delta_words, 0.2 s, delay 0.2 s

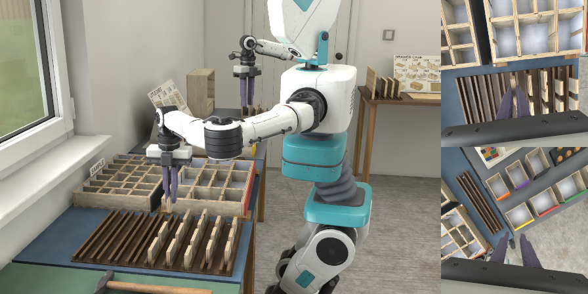R 117 427 1894, 0 100 0, 73 0 68, 30. L -151 576 1232, 0 100 0, 99 0 -12, 9. Base. Camera 666, 0 32 95, 100 0 0

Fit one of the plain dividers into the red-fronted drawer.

R right 0 L right 10 up 12 away 72 ccw 15 close 9 B500500500
